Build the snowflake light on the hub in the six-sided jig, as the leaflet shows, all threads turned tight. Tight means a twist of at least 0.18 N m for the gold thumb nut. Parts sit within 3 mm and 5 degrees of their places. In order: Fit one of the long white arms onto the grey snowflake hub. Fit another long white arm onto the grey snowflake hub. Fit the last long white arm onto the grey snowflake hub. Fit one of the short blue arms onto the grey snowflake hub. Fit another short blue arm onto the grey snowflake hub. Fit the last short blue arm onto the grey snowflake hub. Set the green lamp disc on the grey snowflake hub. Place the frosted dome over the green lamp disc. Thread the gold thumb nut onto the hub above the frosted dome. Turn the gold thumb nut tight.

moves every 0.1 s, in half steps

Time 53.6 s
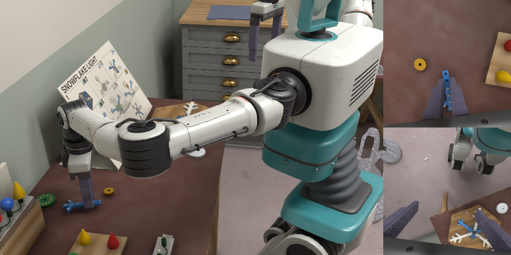C531 R559618563500600500437500422128e631543582 L433677446500600500517500402013e481597389

L551444547500510500500
L570456569500514500500
L581472581499516497500e482480529
L581480588499518497500
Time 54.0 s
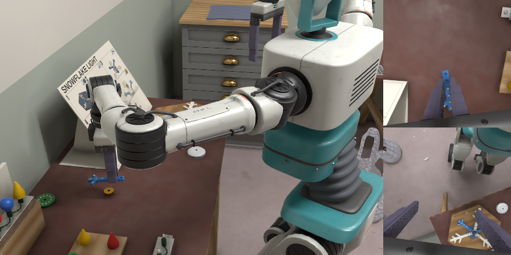C531 R559618563500600500437500422128e631543582 L449669462500600500506500400013e479595392

L576482596501520498500
L566486604501522498500
L554484608501522498500
L544484614501522498500
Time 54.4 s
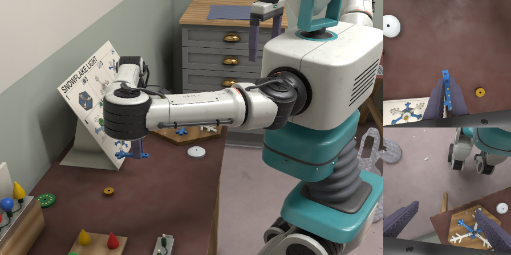C531 R559619563500600500437500422128e631543582 L462665485500600499489499401013e470591408

L537484616500524500500e473476613
L534484617502524501500e483476612
L534482617503524499500e492484609
L535482620503524499500e500490614
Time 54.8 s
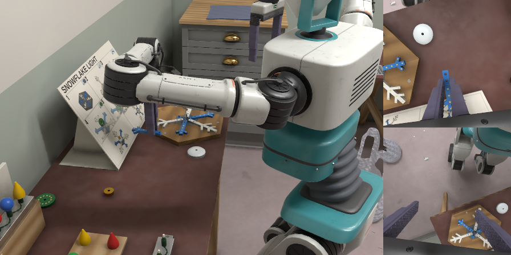C531 R559618563500600500437500422128e631543582 L470661512500600499471499404013e466586434

L533484619502524501500e510494618
L534484617502524501500e520492613
L534484617502522501500
L533482619502522501500
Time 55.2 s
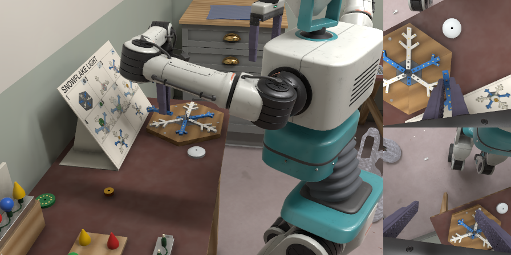C531 R559619563500600500437500422128e631543582 L477658535500600499457499410013e470585461

L533484619502522501500
L532504613502520501500
L529530607502518501500
L520556580503514502500
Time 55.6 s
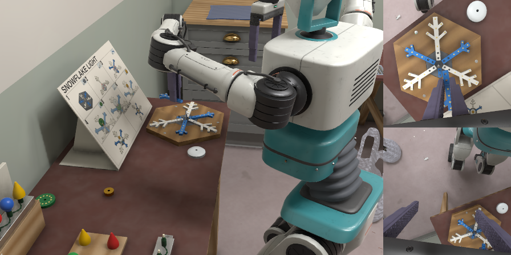C531 R559618563500600500437500422128e631543582 L484659560501600498443499418013e484589486

L510578544503512502500
L501574517502508501500
L495552504502504501500
L497528501
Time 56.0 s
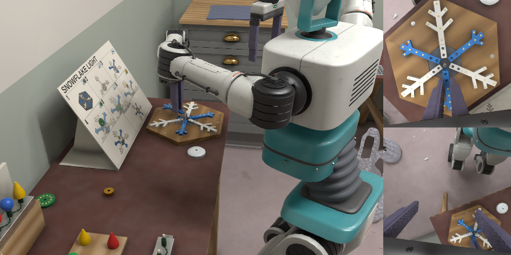C531 R559619563500600500437500422128e631543582 L486673566500600500438500422013e489597492

hold
L498502499
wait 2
L500502500
L500508500
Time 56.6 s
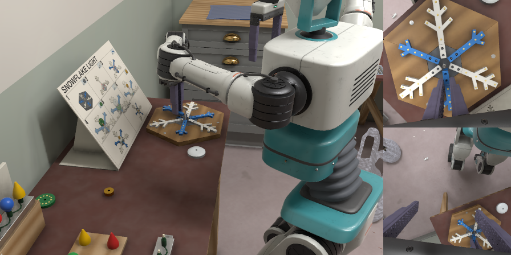C531 R559619563500600500437500422128e631543582 L486675566500600500438500422013e488598491

L500512500
L500512500
L500510500
L500510500
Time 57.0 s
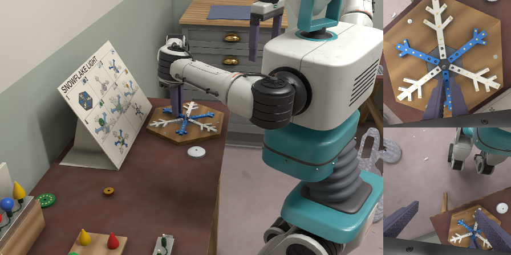C531 R559619563500600500437500422128e631543582 L486677566500600500438500422013e489599492

L500510500
hold
hold
L500502500500502500510
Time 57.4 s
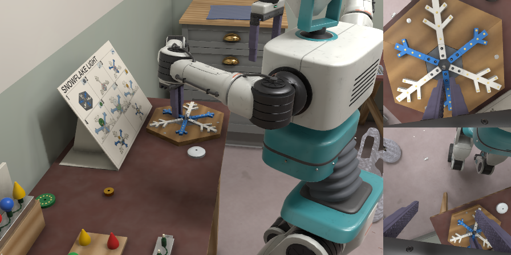C531 R559618563500600500437500422128e631543582 L486678566500600500438500422013e489600492

hold
hold
hold
hold
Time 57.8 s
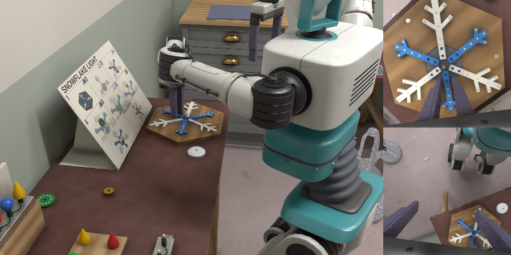C531 R559619563500600500437500422128e631543582 L486679566500600500437500422023e489600492

hold
L500488500500498500500
L500466500
L495440492500496500540
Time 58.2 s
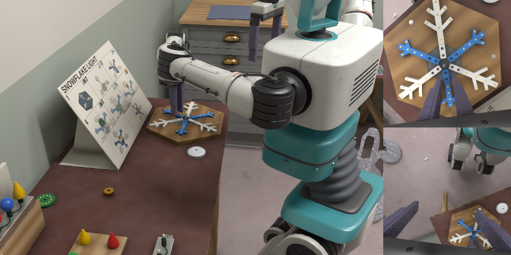C531 R559619563500600500437500422128e631543582 L486675566500600500438500422023e488598491

L491416477499490502540
L481414452498486503523
L466436419500484504500e446444425
L454466394498482506500e438460401
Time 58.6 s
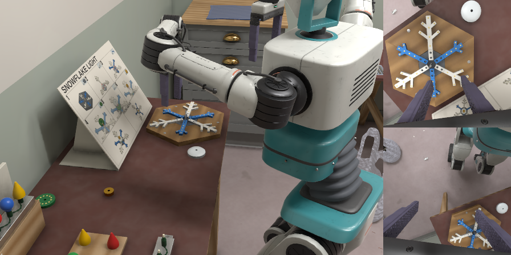C531 R559619563500600500437500422128e631543582 L480658552496600500447498415066e480587481

L451490383497480505500e444478395
L451504383497480505500
L450506382498478506500
L449506379498478506500
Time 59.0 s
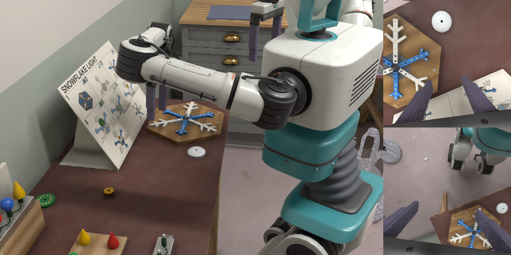C531 R559619563500600500437500422128e631543582 L469658526491600498462495408066e469583456

L449508379498476506500
L450508382498476506500
L450508382497476508500e498500392
L450506382499476509500e507502393
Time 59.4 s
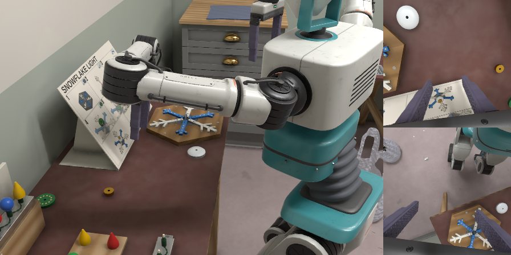C531 R559618563500600500437500422128e631543582 L458659500486599497479494402066e467583431

L451504380500476507500e515508391
L448504381500476507500
L444506388502476508500
L432506395501476510500
